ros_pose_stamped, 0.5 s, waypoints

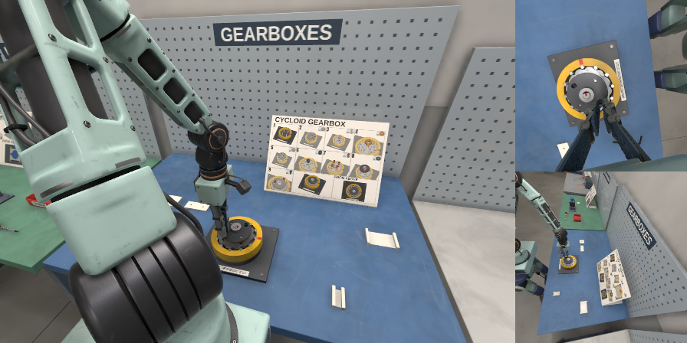R 342 92 100, -1 0 -100, -100 -7 1, 9. Base. Camera -72 -148 584, 80 25 -54, 28 -96 -3
pose: {position: {x: 0.3420, y: 0.0920, z: 0.1000}, orientation: {x: 0.730, y: -0.683, z: -0.002, w: 0.002}}
gripper: {position: 0.0086}
base: {forward: 0.0000, left: 0.0000, turn_left: 0.000}

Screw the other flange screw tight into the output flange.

pose: {position: {x: 0.3357, y: 0.0892, z: 0.0999}, orientation: {x: 0.962, y: -0.273, z: 0.002, w: 0.001}}
gripper: {position: 0.0236}
